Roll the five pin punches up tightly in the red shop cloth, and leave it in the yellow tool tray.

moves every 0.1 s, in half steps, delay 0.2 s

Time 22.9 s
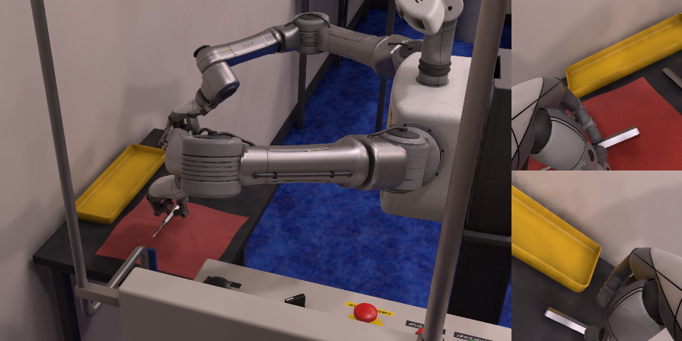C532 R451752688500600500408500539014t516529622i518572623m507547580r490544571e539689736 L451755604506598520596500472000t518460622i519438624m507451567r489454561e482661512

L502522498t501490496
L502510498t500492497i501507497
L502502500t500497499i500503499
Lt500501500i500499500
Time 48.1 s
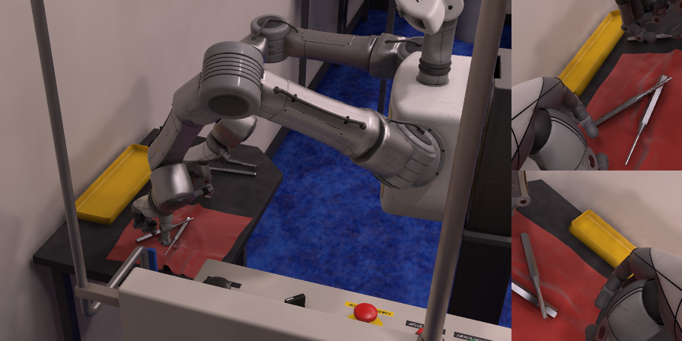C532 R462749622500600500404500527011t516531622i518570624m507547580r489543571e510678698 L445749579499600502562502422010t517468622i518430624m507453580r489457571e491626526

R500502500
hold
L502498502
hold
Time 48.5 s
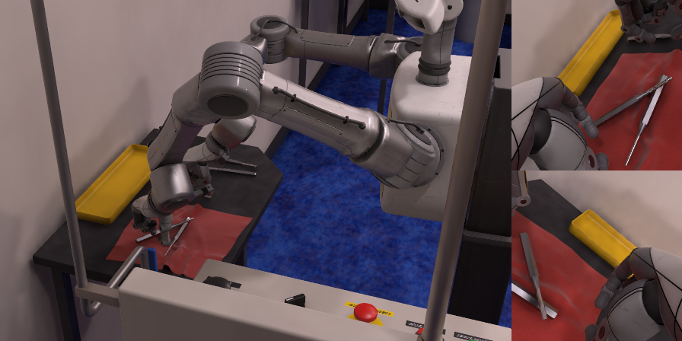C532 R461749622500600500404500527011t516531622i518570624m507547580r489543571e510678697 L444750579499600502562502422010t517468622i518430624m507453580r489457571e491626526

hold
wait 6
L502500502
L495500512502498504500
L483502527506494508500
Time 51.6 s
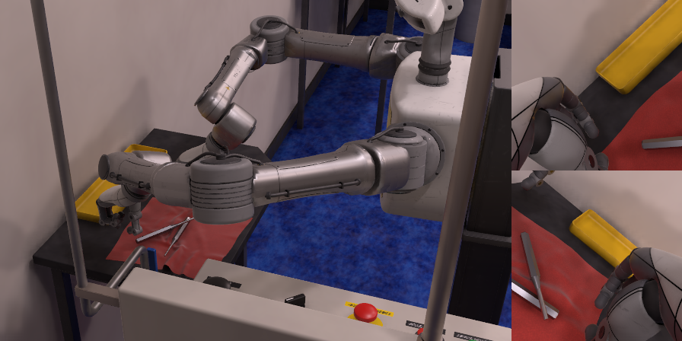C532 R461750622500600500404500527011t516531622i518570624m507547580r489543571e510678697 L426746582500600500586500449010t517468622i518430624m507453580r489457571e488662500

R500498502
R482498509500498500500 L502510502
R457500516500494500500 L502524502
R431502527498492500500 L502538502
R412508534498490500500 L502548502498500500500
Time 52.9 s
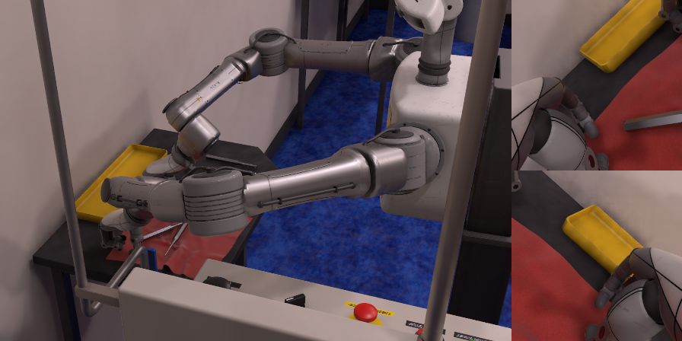C532 R440762630501600500402501518011t516531622i518569623m507547580r489543571e510687697 L425763582500600500586500449010t517468622i518430624m507453580r489457571e485671503

R496500506500502500500 L486500507500504500500
R494500508500504500500i500501501 L480498507500504502500
R494500510 L482498507500504502500
R494500510500502500500 L484498507500504500500
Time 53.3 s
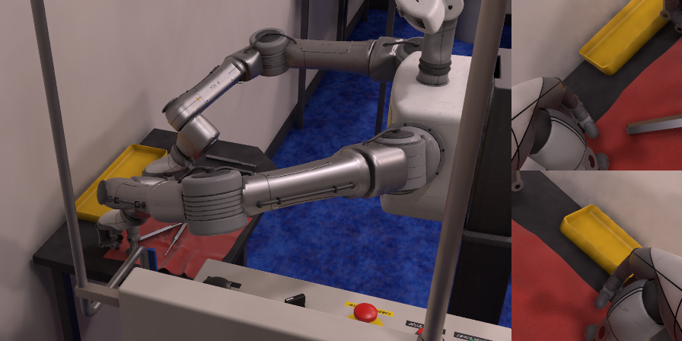C532 R439763631500600500402501520010t516531622i518569623m507547580r489543571e510687697 L422763584500600500585500447010t517468622i518431623m507453580r489457571e484672504

R496500508500504500500i499502501 L486498507500504500500
R498500506 L490498506i500499501
Ri499503502 L496498504
L500498502i500498501
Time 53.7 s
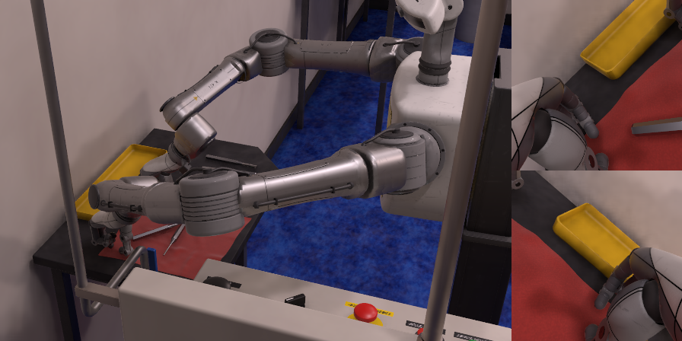C532 R437763632501600500402501522010t516531622i518568623m507547580r489543571e510687697 L418763585500600500583500445010t517468622i518431623m507453580r489457571e483673506

R502500502i499503502
Ri499503502
Ri499504501 Li499499500
R502486502 L502480502
R502468502i499505501 L502454502
R502450500t500498500 L512420497e511458488
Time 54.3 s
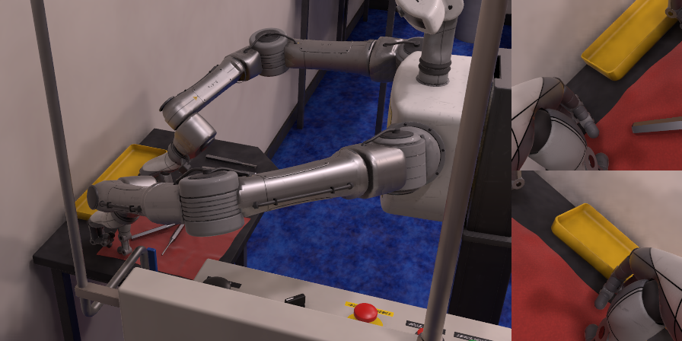C532 R437762632500600500402500522011t516531622i518570624m507547580r489543571e510686697 L418762585500600500583500445011t517468622i518430624m507453580r489457571e483673506

R504438500i500500499 L527398489i500501500
R504442500 L547396476500494500500
R502456500i500499499 L570410461500484498500
R502476492500508500500 L586424452500480498500
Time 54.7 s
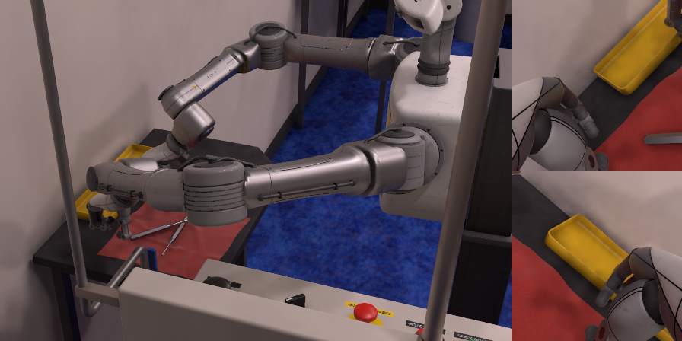C532 R437752632500600500402500522014t516530622i517573624m507547580r489543571e510680698 L421745583499600500584501445011t517468622i518430624m507453580r489457571e488661499

R503490480500520500500 L595434446498478498500
R504496462500536500500e479510439 L599440445498478498500
R504498450500546500500 L599440445498480498500
R505500442502552500500 L597442444498480498500
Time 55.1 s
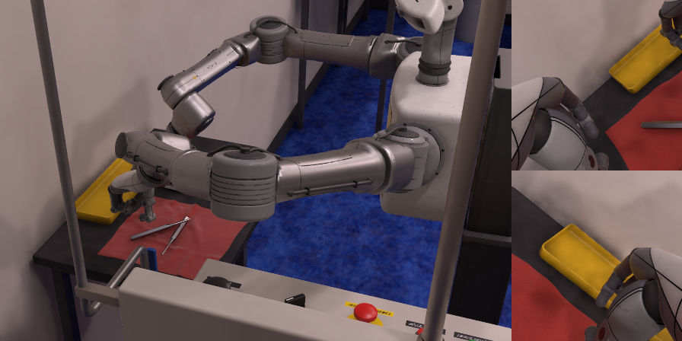C532 R437747629500600500405501532014t516529622i518573623m507547580r489543571e507678691 L439729572499600500591501459010t517468622i518430624m507453580r489457571e502650485

R505500440502556500500 L597442446498480498500
R505498440502556502500 L586448452498482498500
R505498442502556502500 L576454460498484496500
R505500446500556500500 L560464469498488496500
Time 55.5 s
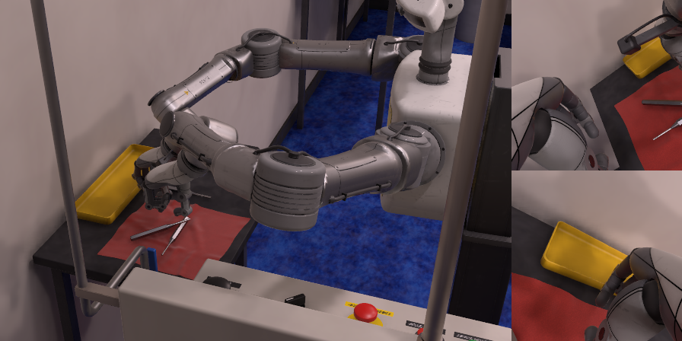C532 R438747616501600499425501566014t516529622i518573623m507547580r489543571e503680669 L459717560498600500596502473010t517468622i518430624m507453580r489457571e519646473

R504500452500554500500 L543474478498492498500
R506502462502548500500 L527484489498494498500
R505500470502542502500 L512492497
R503506474500526502500
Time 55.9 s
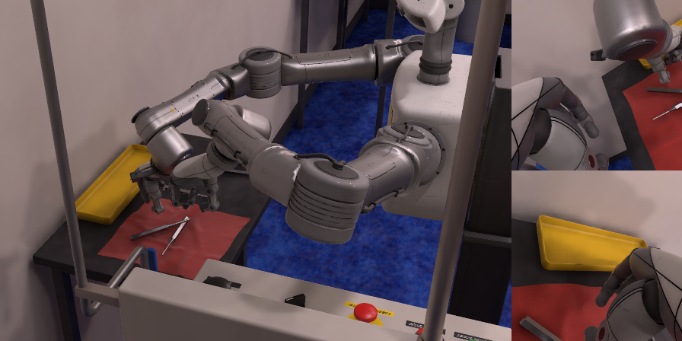C532 R438748605501600499458501591014t516529622i518573623m507547580r489543571e504682645 L470710553499600500598501481010t517468622i518430624m507453580r489457571e528645468

R505512474500510502500
R505508482
R504502494
hold
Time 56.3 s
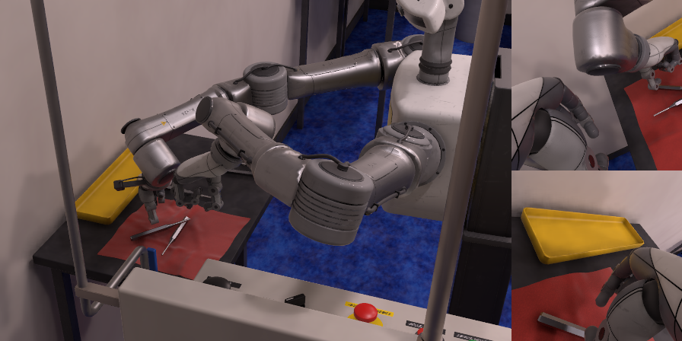C532 R438750599501600499473501596014t516529622i518573623m507547580r489543571e507684633 L471710553500600499598500482010t517468622i518430624m507453580r489457571e528645468

R504498502500500500500
hold
hold
hold
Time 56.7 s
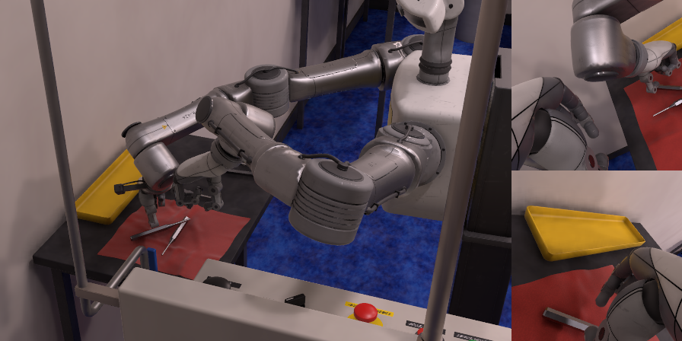C532 R438750598500600500473500596014t516529622i518573623m507547580r489543571e507684633 L471710553500600499598500482010t517468622i518430624m507453580r489457571e528645468

hold
R504496504
R504494504
hold
hold
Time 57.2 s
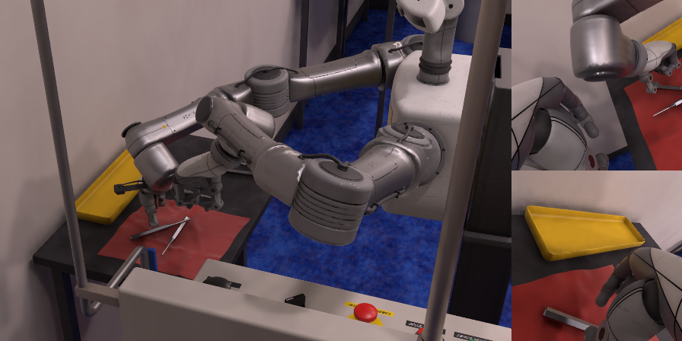C532 R438750598500600500473500596014t516529622i518573623m507547580r489543571e507683633 L471710553500600499598500482010t517468622i518430624m507453580r489457571e528645468

hold
R502514504500492500500
R500530504500486500500
R500538504500488500500
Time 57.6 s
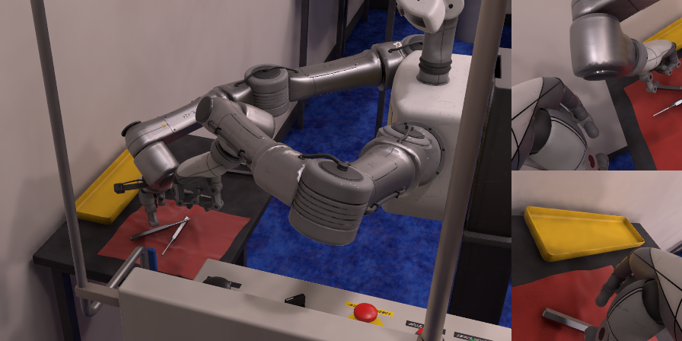C532 R438751599500600500471500596014t516529622i518573623m507547580r489543571e507684634 L471710553500600500598500482010t517468622i518430624m507453580r489457571e528645468

R502538504500494502500
R504530502
R504522502500498500500
hold
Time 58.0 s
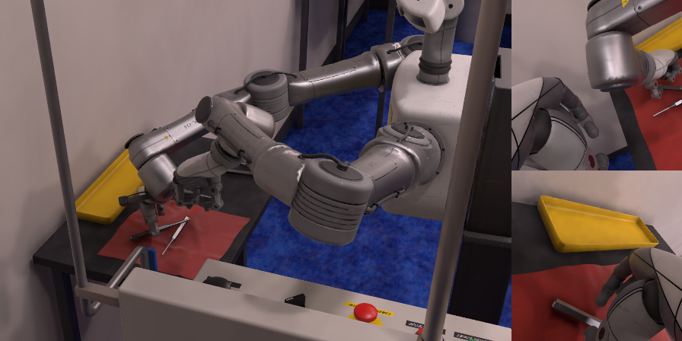C532 R438759599500600500466500594014t516529622i518573623m507547580r489543571e507688635 L471710553500600499598500482010t517468622i518430624m507453580r489457571e528645468

hold
R504498502
Rt500503500i500497500
Rt501505500i501495500
hold
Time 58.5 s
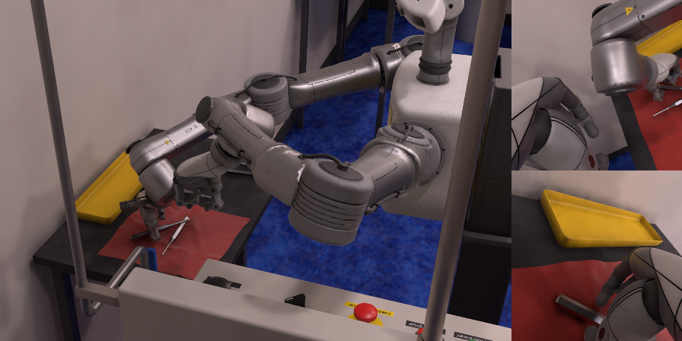C532 R438761599500600500465500594014t516529622i518573623m507547580r489543571e507689634 L471710553500600499598500482010t517468622i518430624m507453580r489457571e528645468

Rt501505500i501495500
Rt501505500i500495500
Rt501505500i500495500
Rt501505500i500495500
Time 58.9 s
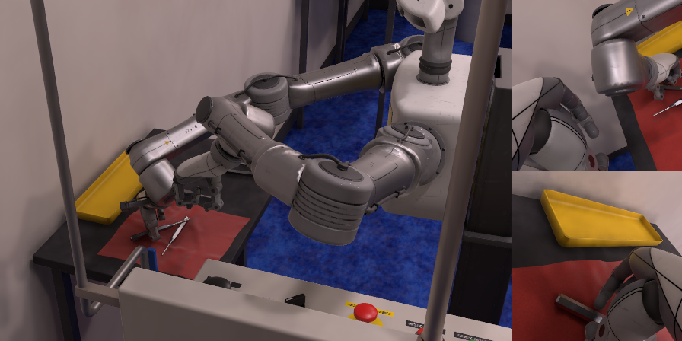C532 R438761599500600500465500594005t517535622i519567624m507547580r489543571e507689634 L471710553500600499598500482010t517468622i518430624m507453580r489457571e528645468

Rt501505500i501495500
Rt500501500i500499500
Rt500503499i501496498
Rt501504498i501495497m500500497r500501498
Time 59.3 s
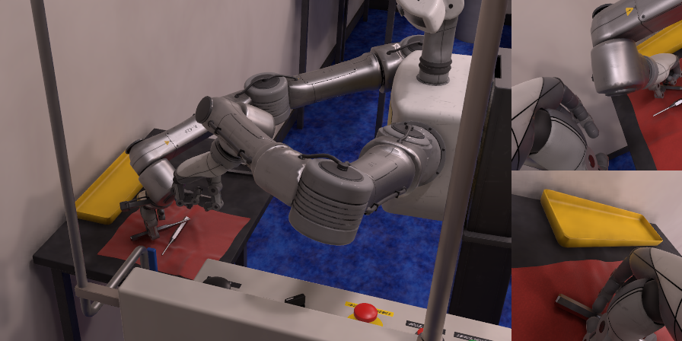C532 R438761599500600500465500594000t518540623i519563624m507547580r489543571e507689635 L471710553500600499598500482010t517468622i518430624m507453580r489457571e528645468

Rt501506498i501494497r500500497
Rm500500496r500500497
Rt501507498i501494498m500500497r500500497
Rt501508497i501493497m500500497r500500497
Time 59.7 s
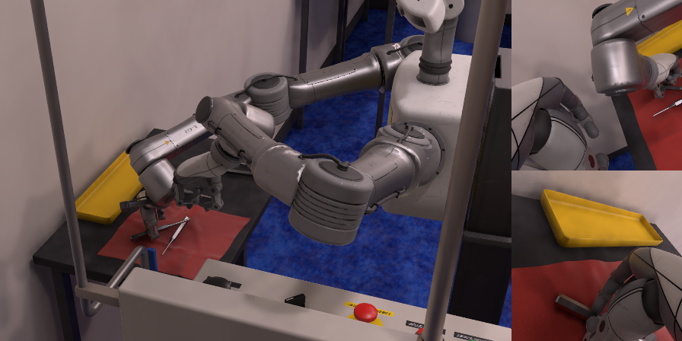C532 R438761599500600500465500594000t518540622i519562624m507547577r489544569e507689634 L471710553500600499598500482010t517468622i518430624m507453580r489457571e528645468

Rt501508497m500500497r500500497
Rt501509496i501492496m500500497r500501497
hold
Rt501511496i502490495m500500497r500501498
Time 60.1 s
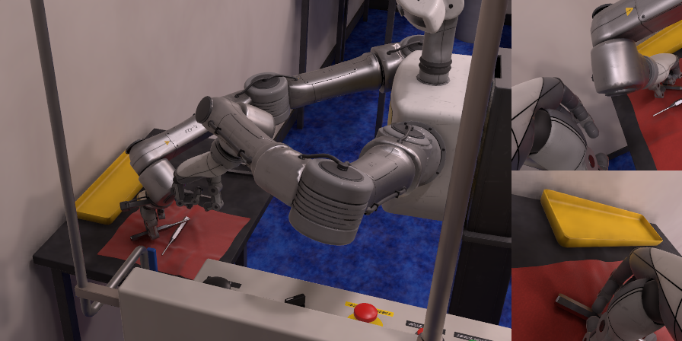C532 R438761599500600500465500594000t518540623i519562624m507547573r489544565e507689635 L471710553500600499598500482010t517468622i518430624m507453580r489457571e528645468

Rt501511496m500500497r500501498
hold
Rt501510496m500501498r500501498
R504494502
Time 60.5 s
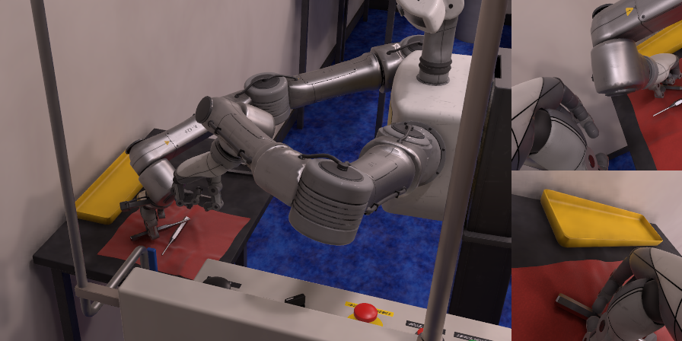C532 R438761599500600500465500594000t518540623i519562624m507547570r489545563e507689635 L471710553500600499598500482010t517468622i518430624m507453580r489457571e528645468

R504486502
R502478502
R502468502
R504462502
